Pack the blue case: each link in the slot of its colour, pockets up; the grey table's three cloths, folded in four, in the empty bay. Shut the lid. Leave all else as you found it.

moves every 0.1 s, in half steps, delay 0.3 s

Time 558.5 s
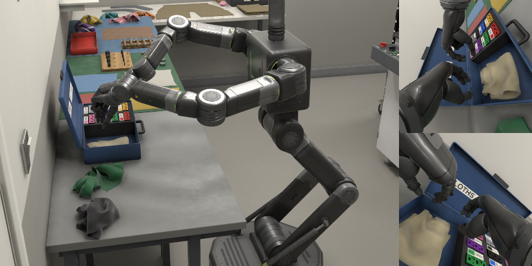C526 R404702718465593488409463480030t517524624i523568625m506568625r490540567l479539560e475645799 L408701690461592495546515412023t515472625i524434625m506434626r490460566l479461559e507666641

Rt509485496m500511500r500502506l499502506
Rt509486495m500510500r500503506l499502506
Rt510488494i500503501m500509499r500503506l500502505
Rt510491495m500509499r500503506l500503505
Rt510495496i500503500m500508498r500504506l500503505
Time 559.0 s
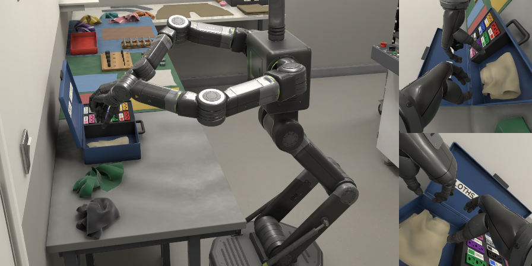C526 R404702718465593488409463480082t532490623i521587626m504588628r488542577l477540569e475645799 L408701690461592495546515412023t515472625i524434625m506434626r490460566l479461559e507666641

Rt511499496i500505499m500506498r500504506l499504505
Rt512500496m500503499r500505506l499504505
Rt511500496i500503500r500505506l500503505
R502502498r500505506l500502504 L506496496
R500510492t506501498i500501500r500506506l500501503 L511492486
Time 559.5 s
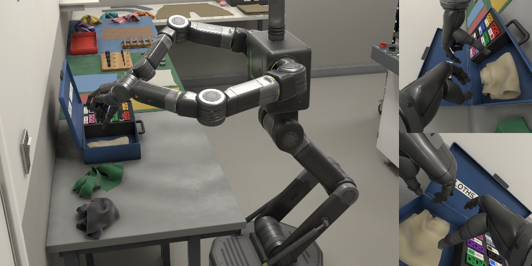C526 R404702718465593488409463480096t547478616i521592627m504601626r488547586l477544578e475645799 L408701690461592495546515412023t515472625i524434625m506434626r490460566l479461559e507666641

R501522486502502498500t507501498i500502500r500506505l500501503 L517488475
R501532480504502496500t507501497i500503500r500507505l500501503e496512464 L522486465
R503538476504502494500t508501497r500507505l500501503 L526484459
R503538474504504496500t509501496i500503500r500507505l500501503 L528482457
R503536476504504496500t508501496i500504499r500508504l500501503 L528480459
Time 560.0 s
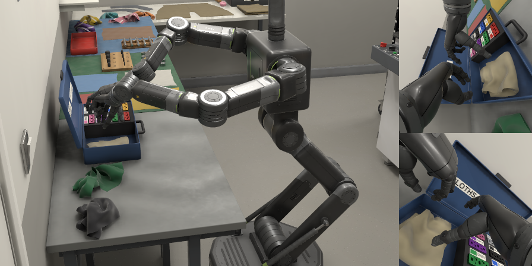C526 R403704717465593489409463480096t561479611i521596626m504602625r488555596l476548584e474646797 L409700688461592495546515412023t515472625i524434625m506434626r490460566l479461559e508666639

R503530480502502496500t510502494r500508504l500501503 L528482461e521490469
R501524486t511502493r500508504l500501503 L524484465
R500518492502502498500t510502494l500501503 L517488475
R502510494t506502496r500504503l500501503 L511492488
R502502498t507502495r500503503l500501503
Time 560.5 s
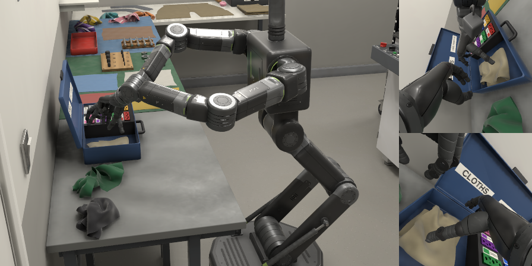C526 R404714710469595493407468481096t574481605i521601626m504602625r488567603l476549589e474651788 L416697677461592496546515412023t515472625i524434625m506434626r490460566l479461559e515665630

R502500502t508502494l500502503
Rr500502503l500502503 L502498502
Rt508503493r500503503l500502503
Rt509504492
Rt508503492r500503502l500502502
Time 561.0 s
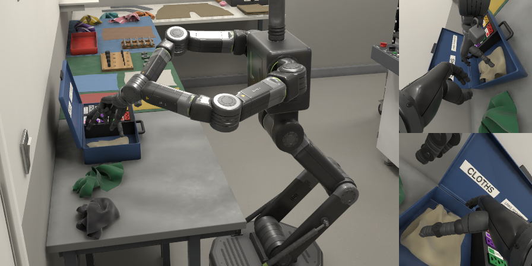C526 R404717709470595494407469481096t588484596i521602625m504602625r488574608l476551594e474653785 L418695673461592496546515412023t515472625i524434625m506434626r490460566l479461559e517664627

Rt507503492r500503502l500502502
Rt507503492r500503502l500502502
Rt506503493r500503502l500502502
Rt505503494r500503502l499502502
Rt506504491r500503502l499502502
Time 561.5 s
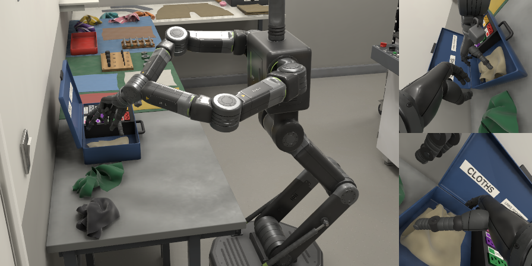C526 R404717709470595494407469481096t600489585i521602625m504602625r488578612l476554598e474653785 L418695673461592496546515412023t515472625i524434625m506434626r490460566l479461559e517665627

Rt506504491r500503502l499502502
Rt505503492r500503502l500502502
Rt504503493r500503502l500502502 L502496504
Rt504503492r500503502l500502502
Rt504504492r500503502l501503502
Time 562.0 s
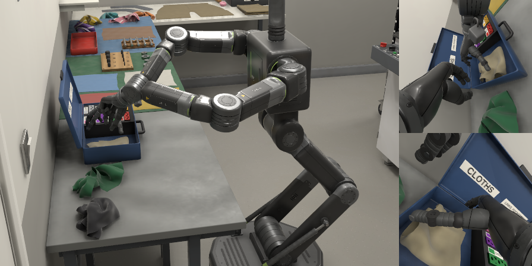C526 R404717709470595494407469481093t610495572i521602625m504602625r488583616l475557601e474653785 L418695673461592495546515412023t515472625i524434625m506434626r490460566l479461559e517665627

Rt504503493r500503501l503503502
Rt503503495r500504501l503503502
Rt501504500r500504501l503503502 L502498502
Rt502517498l503504501
Rt501521500r500503501l503504501
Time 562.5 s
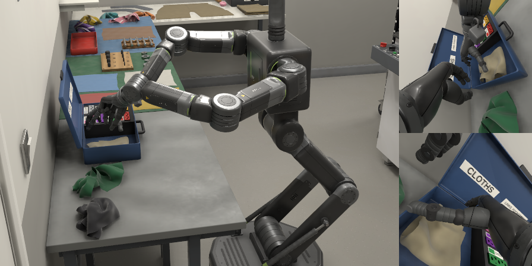C526 R404717709470595494407469481088t616500560i521602625m504602625r488588619l474562605e474653785 L418695673461592495546515412023t515472625i524434625m506434626r490460566l479461559e517664627

Rt497530505r500503501l503505501
Rt495524509r500503501
Rt492523510r500503501l503503501
Rt490522509r499503501
Rt489522507r499504501
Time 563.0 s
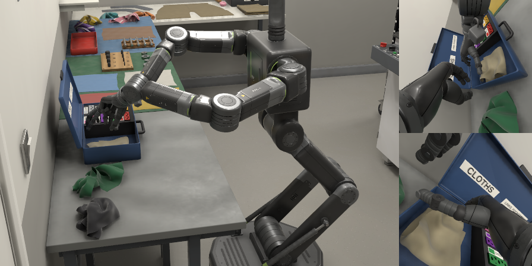C526 R404717709470595494407469481066t618522559i521602625m504602625r488594620l473568608e474653785 L418695673461592495546515412023t515472625i524434625m506434626r490460566l479461559e517664627

Rt491516505r500504500
Rt493510503r500504500
Rr500504500
hold
Rt499502500r500501500
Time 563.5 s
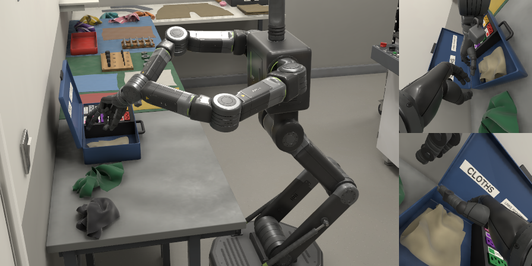C526 R404717709470595494407469481031t605556572i521602625m504602625r487599622l473571609e474653785 L418695673461592495546515412023t515472625i524434625m506434626r490460566l479461559e517665627

Rt499502500
R502504502t499501500
R502514502
R502528502t500499500
R500540502
R500548502e501530486
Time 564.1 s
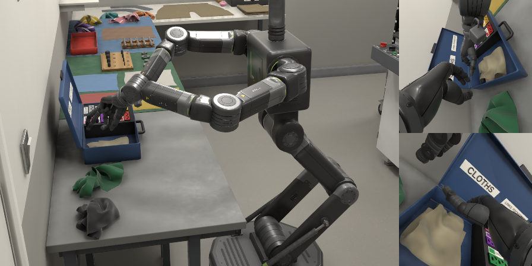C526 R404718709470595494407469481026t600561574i521602625m504602625r488603621l473571609e474653785 L418695673461592495546515412023t515472625i524434625m506434626r490460566l479461559e517664627

R500552500t501499500e503528484
R500550500t501499500
R502550502t501498500
R502538502t501498500
R502524502t501498500
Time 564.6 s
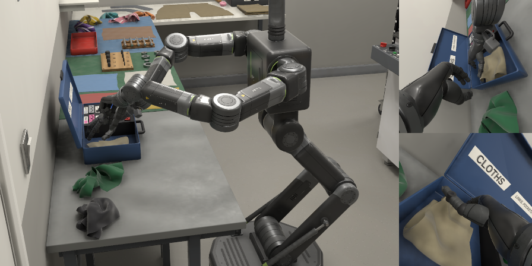C526 R403730709470595494407469481027t601560574i521602625m504602625r488603621l473571609e474660783 L418695673461592495546515412023t515472625i524434625m506434626r490460566l479461559e517664627

R502508502
R502500502t501499500
Rt501499500
hold
hold
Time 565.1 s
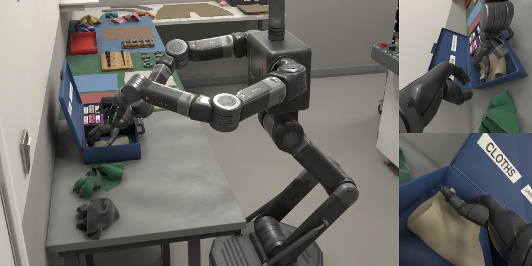C526 R403737709470595494407469481030t602557574i521602625m504602625r488603621l473571609e474666781 L418695673461592495546515412023t515472625i524434625m506434626r490460566l479461559e517664627

R502500502
R502502502
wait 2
R508498504
R514498505
R518496505
R520496505
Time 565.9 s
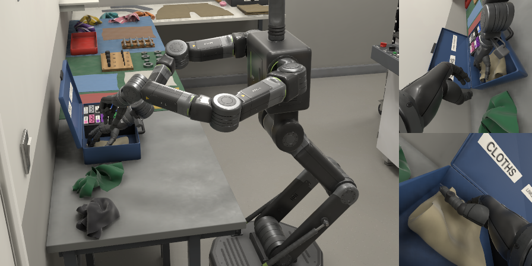C526 R403738709470595494407469481030t603557574i521602625m504602625r488603621l473571609e474666781 L418695673461592495546515412023t515472625i524434625m506434626r490460566l479461559e517664627

R522496505
R520496507
R518496505
R516496505e500492504
R512496503e500492500
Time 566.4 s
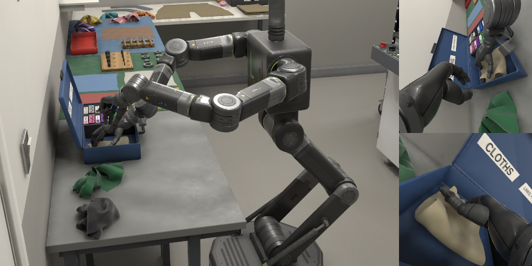C526 R407737709470595494407469481031t603557574i521602625m504602625r488603621l473571609e474665783 L418695673461592496546515412023t515472625i524434625m506434626r490460566l479461559e517664627

hold
hold
hold
R502486502
R502472502
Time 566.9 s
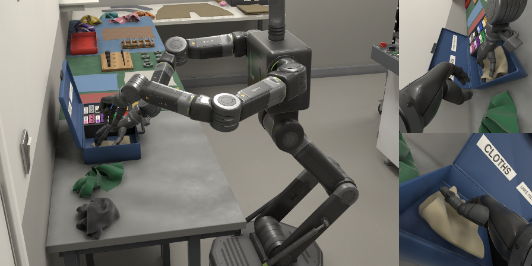C526 R410737710470595494407469481031t603557574i521602625m504602625r488603621l473571609e474664785 L418695673461592495546515412023t515472625i524434625m506434626r490460566l479461559e517664627

R500454504
R500442504
R498434506e500456510
R498432506
R496434508
R496436508
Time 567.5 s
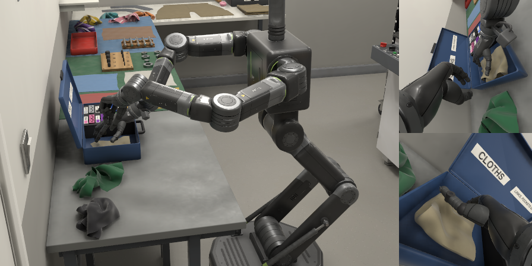C526 R410729710469595494407469481031t603557574i521602625m504602625r488603621l473571609e473660787 L418695673461592496546515412023t515472625i524434625m506434626r490460566l479461559e517664627

R498450506
R500466504
R502482502
hold
hold
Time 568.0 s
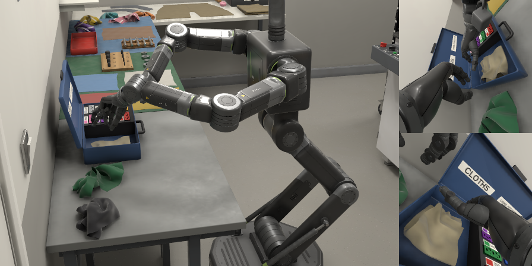C526 R409714711469595494407469481031t603557574i521602625m504602625r488603621l473571609e474650790 L418695673461592495546515412023t515472625i524434625m506434626r490460566l479461559e517664627

hold
B500503500
B500511500
B500522500
R502498494 B500534500
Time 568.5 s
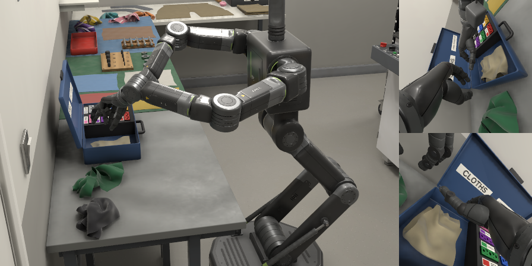C526 R409712711470595494407469481031t603557574i521602625m504602625r488603621l473571609e474649790 L418695673461592495546515412023t515472625i524434625m506434626r490460566l479461559e517665627

B500544500
B500551500
B500555500
B500557500
B500555500
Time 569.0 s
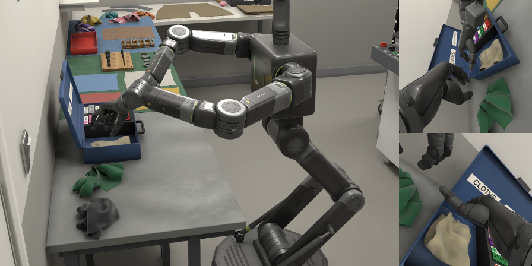C526 R412712695470595494407469481031t603557574i521602625m504602625r488603621l473571609e477649776 L421695657461592495546515412023t515472625i524434625m506434626r490460566l479461559e520665613

B500553500
B500547500
B500540501
B500530501
B500518500
